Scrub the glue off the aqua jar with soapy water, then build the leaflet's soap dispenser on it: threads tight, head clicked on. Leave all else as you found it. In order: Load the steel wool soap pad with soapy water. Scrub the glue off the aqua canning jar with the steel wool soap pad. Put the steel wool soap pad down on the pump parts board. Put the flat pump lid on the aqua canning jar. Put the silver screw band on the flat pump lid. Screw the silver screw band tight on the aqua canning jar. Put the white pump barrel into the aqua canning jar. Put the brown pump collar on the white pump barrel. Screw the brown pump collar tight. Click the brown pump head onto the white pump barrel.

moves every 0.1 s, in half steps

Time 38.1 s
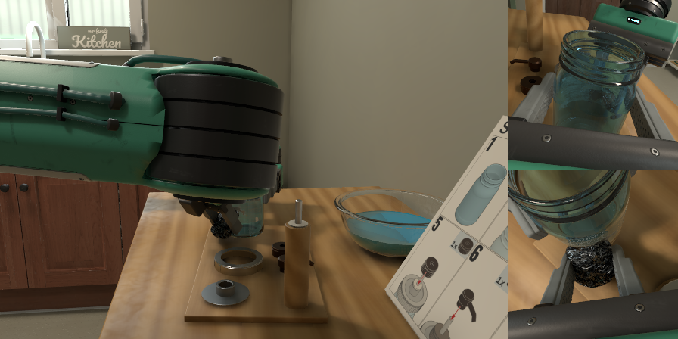C514 R489579450538581545576501435038e493516339 L495568457477512403403500523076e414556514

R493488511500528498500
R498532506
R502506502500504500500
R502462500e502478500
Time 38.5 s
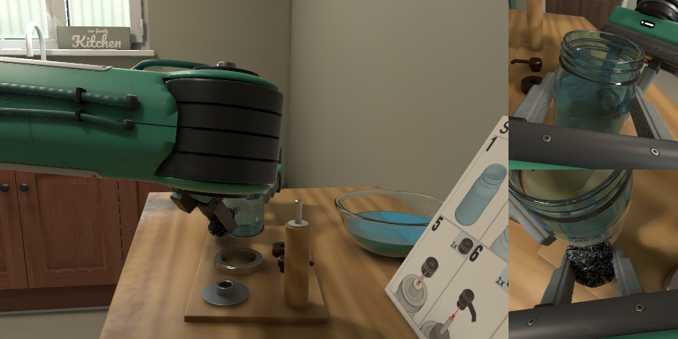C514 R488579452543581539567500426038e493518344 L495568457477512403403500523076e414556514

R502488502e500488506
R502532502
R502506502500502500500
R502462500
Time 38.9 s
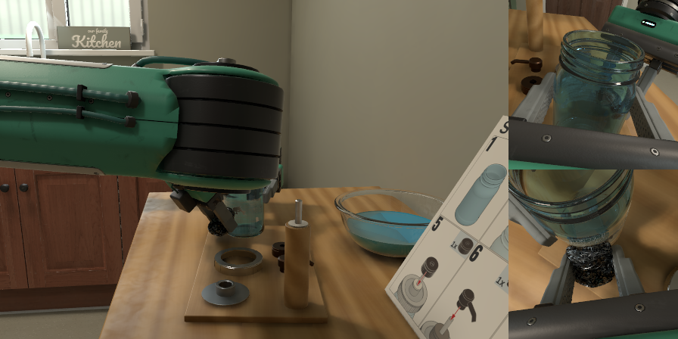C514 R487579452543582539566500425038e493517345 L495568457478512403403500523076e414556514

R502488502502502498500
R504532502502502498500
R502508502500502500500e500504504
R502462500500502500500e500474506
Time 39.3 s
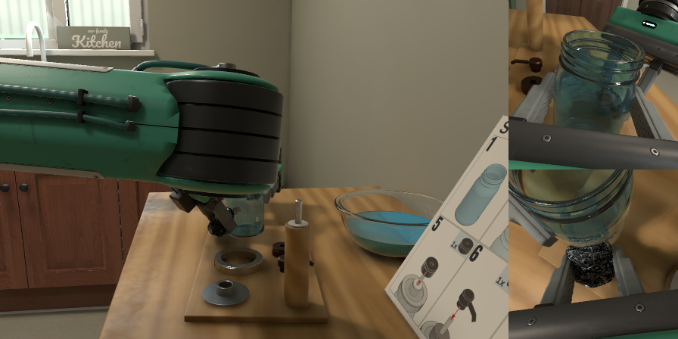C514 R487579452544581538566501424038e493518345 L495568457478512403403500523076e414556514

R502486502
R502532502500502500500
R504508502500502500500
R504462500500502498500
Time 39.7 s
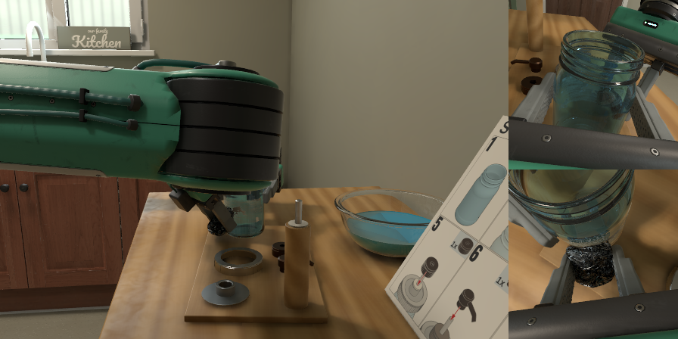C514 R487579452544581538565501424038e493518346 L495568457478512403403500523076e414557514

R502488502500502498500
R502534502e499518508
R502508502500502500500e500502504
R502462500e500480502
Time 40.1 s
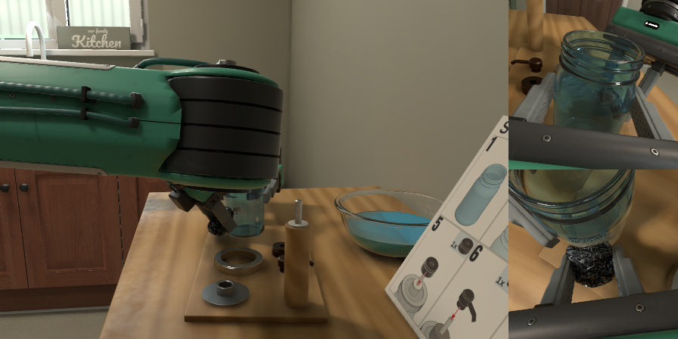C514 R487579452545581537564500423038e493517346 L495568457478512403403500523076e414557514

R502488500500502500500e500494502
R504532502502504498500
R504508502
R502462500500502500500
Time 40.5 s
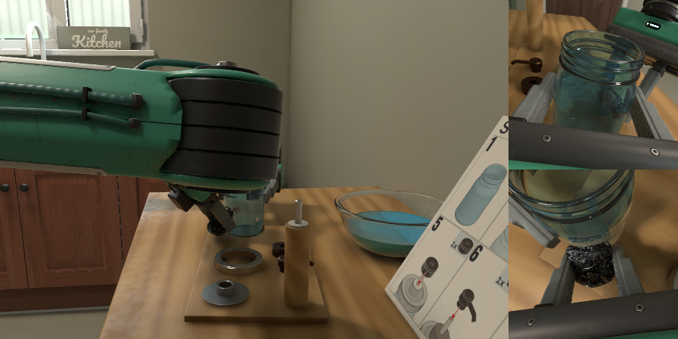C514 R487579452546581537562500422038e493518347 L495568457478512403403500523076e414556514

R502488500
R504534502500502500500
R504508502e500500504
R502462500500502500500
